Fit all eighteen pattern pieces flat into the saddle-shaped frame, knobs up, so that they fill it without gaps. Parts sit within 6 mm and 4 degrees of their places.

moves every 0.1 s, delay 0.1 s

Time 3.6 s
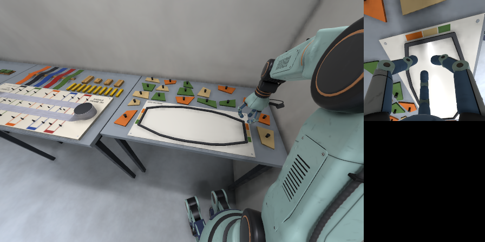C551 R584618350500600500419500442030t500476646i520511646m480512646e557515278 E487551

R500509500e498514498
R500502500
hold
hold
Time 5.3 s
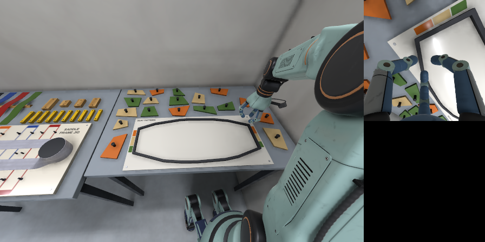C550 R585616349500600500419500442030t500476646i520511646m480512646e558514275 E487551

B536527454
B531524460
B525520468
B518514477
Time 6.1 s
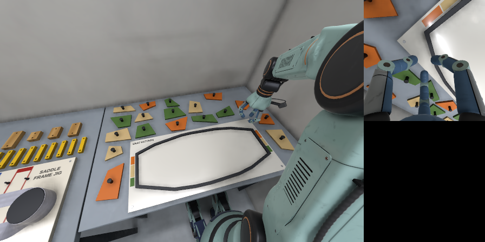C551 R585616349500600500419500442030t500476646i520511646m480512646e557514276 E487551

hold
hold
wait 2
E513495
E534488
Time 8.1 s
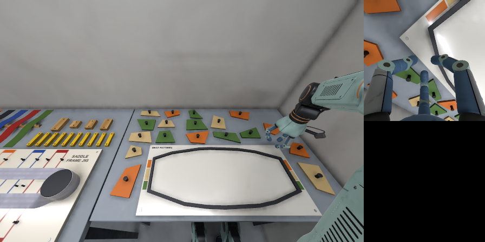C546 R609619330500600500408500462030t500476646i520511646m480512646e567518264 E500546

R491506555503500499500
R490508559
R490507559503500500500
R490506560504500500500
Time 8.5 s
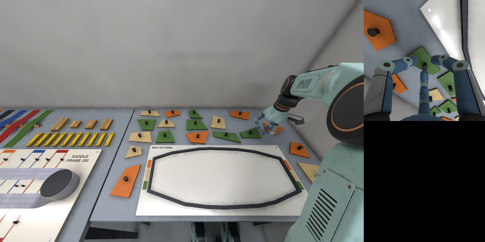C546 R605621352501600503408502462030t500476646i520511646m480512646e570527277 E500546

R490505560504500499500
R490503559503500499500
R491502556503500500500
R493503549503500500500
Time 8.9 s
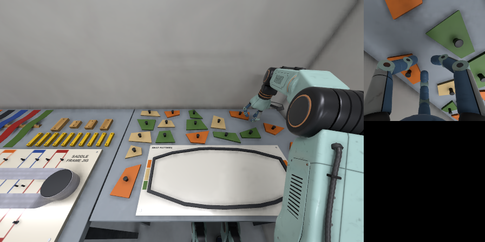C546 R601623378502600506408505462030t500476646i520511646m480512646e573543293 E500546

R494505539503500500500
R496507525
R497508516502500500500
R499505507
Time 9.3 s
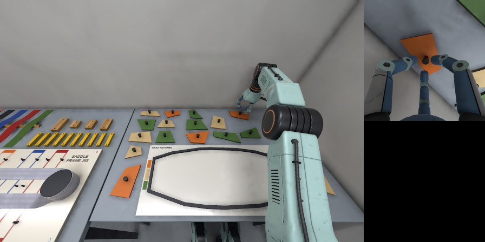C546 R598625395502600509408505462030t500476646i520511646m480512646e574563305 E500546

R500502502
hold
hold
R497501498
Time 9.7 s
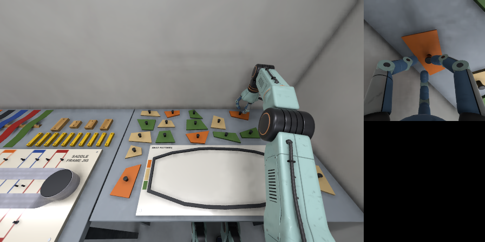C546 R598627397502599510408506462030t500476646i520511646m480512646e574566307 E500546

R494503495
R495506496
R498510498t500504500i496498500m504498500
R500512500
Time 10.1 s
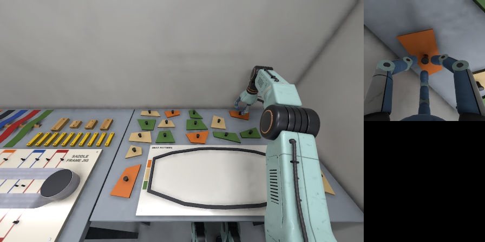C546 R596629395502599510408506462029t500477646i520511646m480511646e573562305 E500546

R500512501t500504500
R500510500t500504500i496498500m504498500
R500506500t500504500i496498500m504498500
R500502500t500504500i496498500m504498500
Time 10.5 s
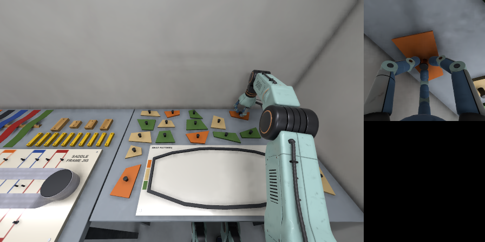C546 R596633396502599510408506462018t500483646i515509646m485509646e573563305 E500546

Rt500504500i496498500m504498500
Rt500505500i496498500m504497500
Rt500499500i498499500m500499500
R500499500t500503498i495497497m505497497
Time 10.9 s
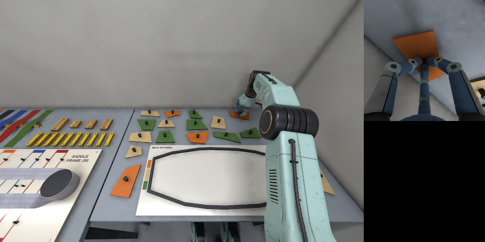C546 R596634396502599510408506462013t500486647i512508647m487508647e573563305 E500546

R500493500t500508496i491494494m510494494
R500484499t500512495i487492492m514492492
R500476496500504500500t500510495i488493493
R501472492500509500500m512494493
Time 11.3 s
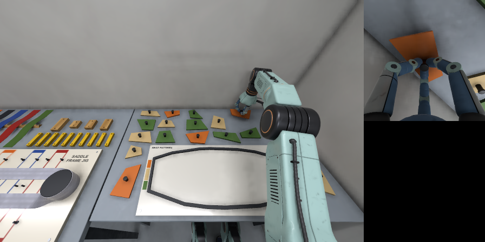C546 R596629395502599510407506463009t500487646i511506646m489506646e573562305 E500546

R502477484500518500500
R502484476500526500500
R502492466500537500500
R503497459499544500500
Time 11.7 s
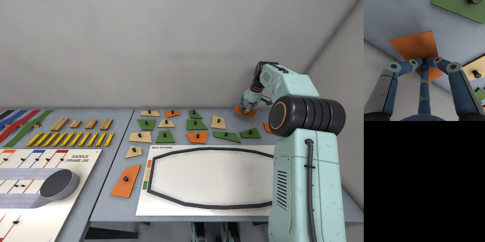C546 R597620387506599509400506494009t500487646i511506646m489507646e571551299 E500546

R503499456499548501500
R503500456500548501500
R503500457499548500500
R503500457499548500500
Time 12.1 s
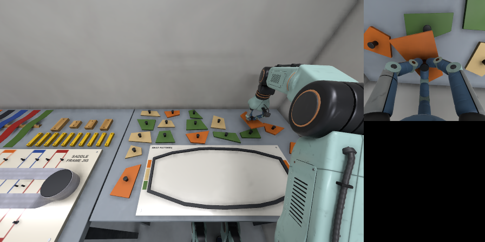C546 R599620368510599503421506561009t500487646i511506646m489507645e568535287 E500546

R504500457499548500500
R504500456499549501500
R504500456499548501500
R504500456499548500500
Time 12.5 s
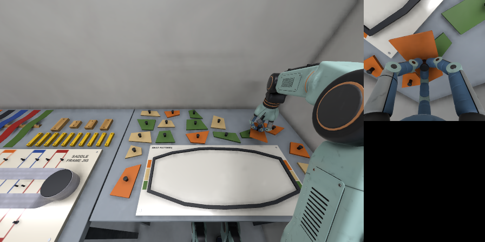C546 R600620348509600495481506598009t500487646i511506646m489507645e567526277 E500546

R504499456499549500500
R504499456500549500500
R504500456500549500500
R504501458499547500500
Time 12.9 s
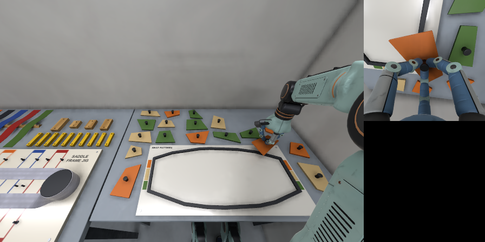C546 R602620326503599490559506580009t500487646i511506646m489507645e565518264 E500546

R504503463499541500500
R503507472499531500500
R502513481499521500500
R501517488499513500500
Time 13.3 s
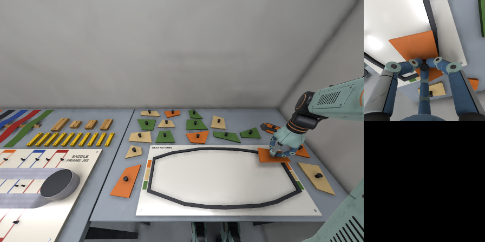C546 R603622314498599489589507545009t500487646i511506646m489507645e564515259 E500546

R500512495500506500500
R500504499
hold
hold
R498499500503500499500
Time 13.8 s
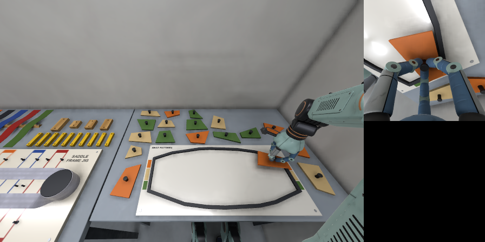C546 R603626312497599489592507538009t500487646i511506646m489507645e565515259 E500546

R497500499507500498500
R497504499507500498500
R498509499504500498500
R499509500
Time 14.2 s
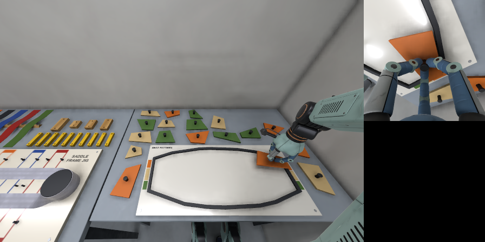C546 R602628312499600497592502538009t500487646i511506646m489507645e563514257 E500546

R500507500
R500507500
R500507500
R501505501
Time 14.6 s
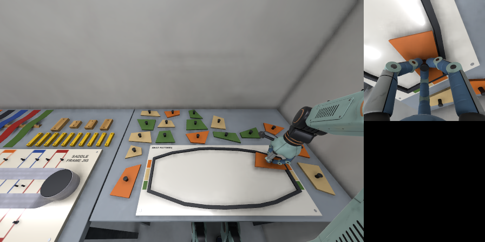C546 R602631312500600497593501538009t500487646i511506646m489507645e563514257 E500546

R502504502t500506497i491494495m508496496
Rt500502499i497498499m503499499
Rt500499500i501501500m499501500
Rt500497500i503502500m497502500
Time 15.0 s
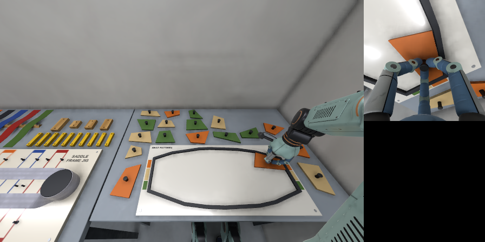C546 R602632312500600497592501538010t500486646i511506646m489507646e564515259 E500546

Rt500495500i504503500m496502500
Rt500491500i508505500m492504500
hold
Rm495503501
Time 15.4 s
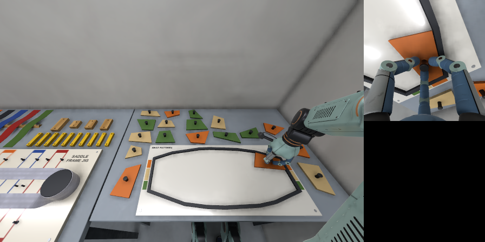C546 R602633312500600497592501538024t500479646i517510646m483510646e564515259 E500546

Rt500499501i502501501
hold
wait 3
R500491500
R500482501
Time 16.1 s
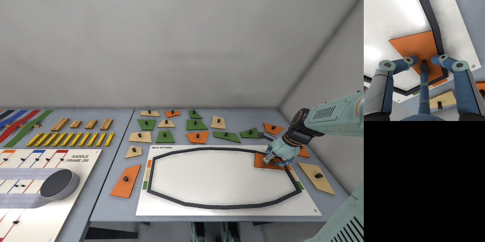C546 R602632312500600497592501538031t500477647i520512647m480512647e564515258 E500546

R500480504500503500500
R499483510500507500500
R498490521500514500500
R497496531501521500500
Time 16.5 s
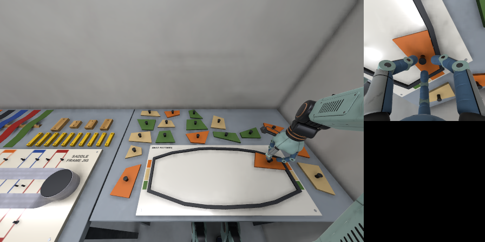C546 R602624316500600498595501531030t500477647i520512647m480512647e563514258 E500546

R496500542501529500500
R494500551501535500500
R493501555501538500500
R493501554502538499500
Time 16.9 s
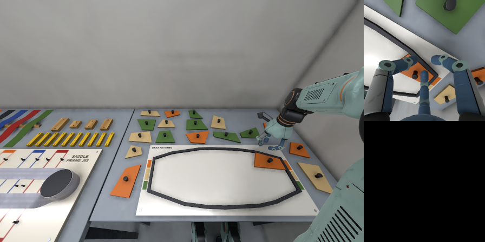C546 R600624332500600498600500493030t500477647i520512647m480512647e566519266 E500546

R495503545502532499500
R496505535502525500500
R497507524502517500500
R499508514501510500500
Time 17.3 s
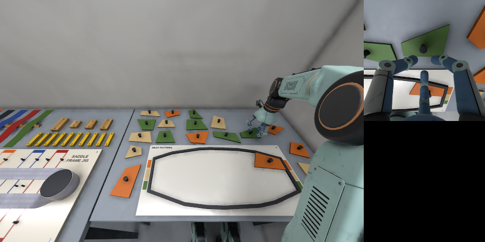C546 R598625353500600499583500444030t500477647i520512647m480512647e569529280 E500546

R500505506501505500500
R500502502
hold
hold
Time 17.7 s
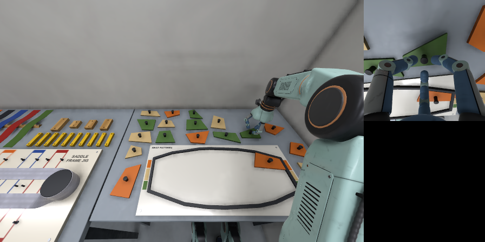C546 R598627356500600500579500439030t500477647i520512647m480512647e569530281 E500546

R501505500
R501510500t500506500i495497500m505497500
R501514500
R500514500t500506500i495497500m505497500
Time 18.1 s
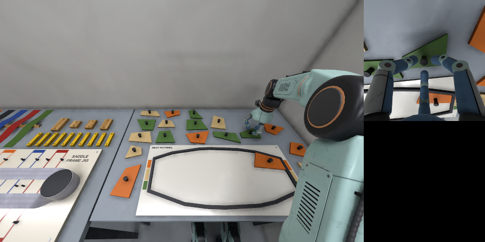C546 R598630356500600500579500439026t500480647i518511647m482511647e570531283 E500546

R500509500t500506500i495497500m505497500
R500505500t500506500i495497500m505497500
Rt500506500i495497500m505497500
R500501500t500506500i495497500m505497500
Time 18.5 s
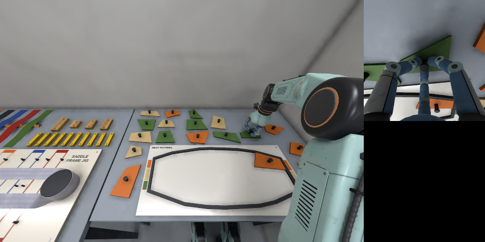C546 R598634356500600500579500439012t500487647i512507647m487508647e570532284 E500546

Rt500503498i497498498m504498498
Rt500506496i492495495m509495495
R500500500t500510494i487492491m514492491
R500494500t500512494i486492491m514491491
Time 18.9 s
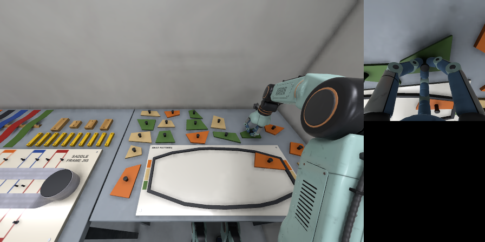C546 R598634356500600500579500439009t500489647i511506647m489507647e570532283 E500546

R500487499500499500500t500511494
R500479496500496500500t500508496i491495495m509494494
R500475493500491500500
R501478487499483500500
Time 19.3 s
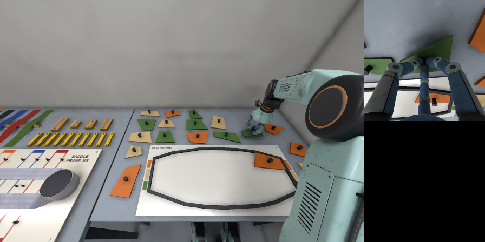C546 R598627355500600500582500443009t500489646i511506646m488507647e569530281 E500546

R502485480499474500500
R503493471499464500500i490494494m511494494
R503498465499457500500t500509495i488494493m512493493
R502499463499453500500t500510495i487493493m513492493
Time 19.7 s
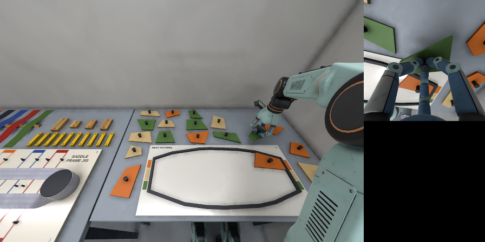C546 R599622344500600500599500484009t500489646i511506646m488507646e567524274 E500546

R502500463500453500500i487493492m514491492
R503500462499451501500t500510495
R503500463499452500500
R503500463499452500500
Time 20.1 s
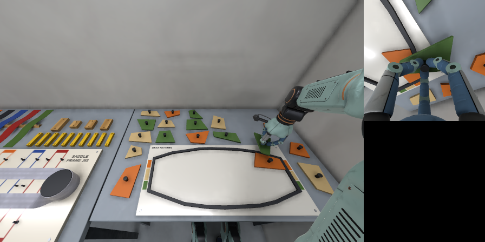C546 R600622328499600500585501553008t500489646i510506646m488507646e564517263 E500546

R502499463499453500500
R503499463499451500500
R503500462499451500500
R503500463499453500500
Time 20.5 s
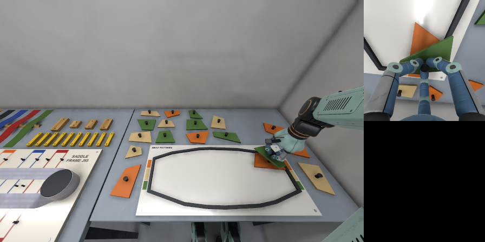C546 R601622312499600500529500596008t500489646i510506646m488507646e561512253 E500546

R503500463499452500500
R503500463499451501500
R503500463499453501500
R502503469500461500500
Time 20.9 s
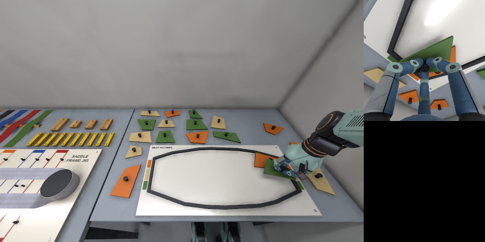C546 R602622296498600499459500591008t500489646i510506646m488507646e556510245 E500546

R501507476500468500500
R501513484499478500500
R501517491499487500500
R501511496500494500500t500509496i489494494m512493493
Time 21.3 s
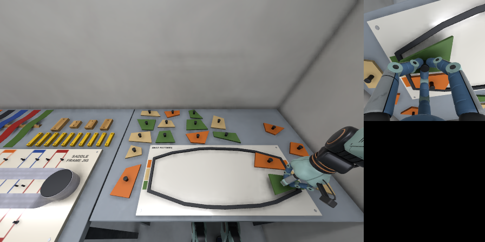C546 R603626286498600499425499567008t500489646i510506646m488507646e553509242 E500546

Rt500507497i491495496m510494495
R500500500i491495495
hold
hold
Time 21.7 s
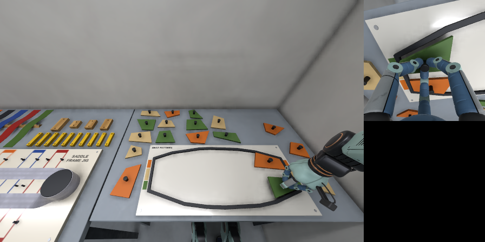C546 R603628286498600499423499564009t500489647i511507646m488507647e554509243 E500546

hold
R500502499
R501504499500499500500
R501505499
R501506500
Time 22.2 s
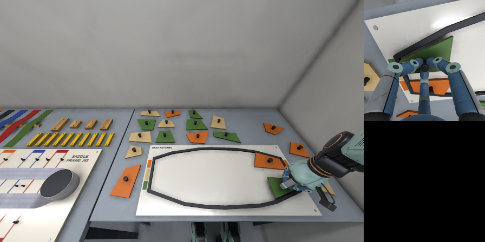C546 R603629285498600499423499564009t500489647i511507646m488507647e555509243 E500546

R500506500
R500507500
R501506499
R502504498t500506497i493496496m508495495
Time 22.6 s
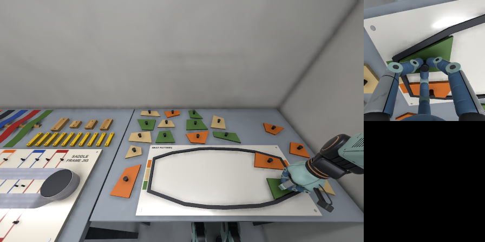C546 R603632285498600499423499563009t500489647i511507646m488507647e556510245 E500546

Rt500502499i498499499m503498499
Rt500499500i501500500m499500500
Rt500496500i503501500m497501500
Rt500495500i504502500m496502500
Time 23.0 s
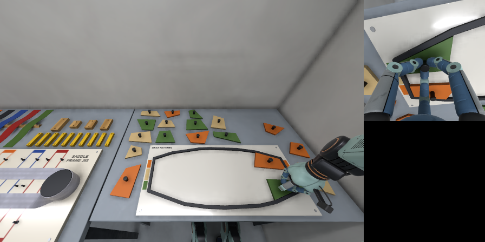C546 R604633285498600499423499563012t500487647i512507647m487508647e557510245 E500546

Rt500488500i510506500m490505500
Rt500491500i507504500m493504500
Rm496503500
hold
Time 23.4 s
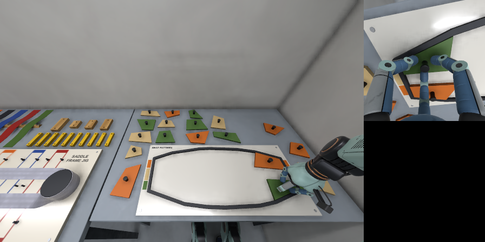C546 R604633285498600499423499563030t500477647i520512647m479511647e557510245 E500546

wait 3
R500491500
R501482501
R503480503
R507483507
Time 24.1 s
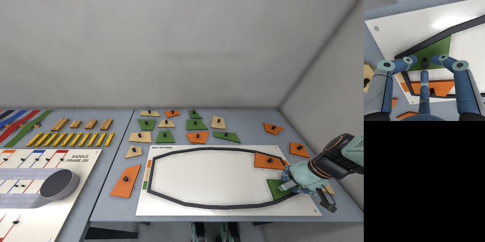C546 R604629285498600499423499563031t500476647i520512647m479512647e555509243 E500546

R514489514
R522496521500499499500
R530500528
R535500534
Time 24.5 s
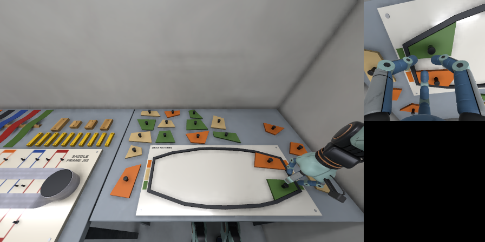C546 R610624291498600499422499563031t500476647i520512647m479512647e558510246 E500546

R537500537
R538500537500499499500
R539500537501499499500
R538500537
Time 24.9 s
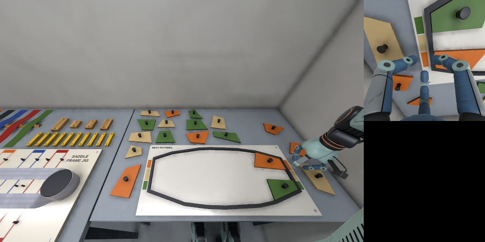C546 R626624306499600499422500562031t500476647i520512647m479512647e571516258 E500546

R538500537501499499500
R537501536
R531503531
R525505525501500499500
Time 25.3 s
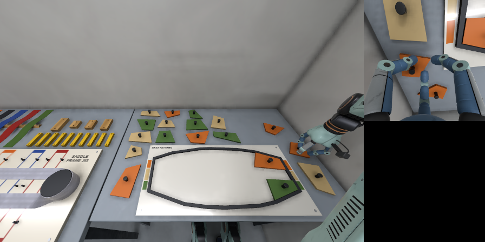C546 R644624324499600499421500561031t500476647i520512647m479512647e587529272 E500546

R517507516
R510508509
R504506505
hold
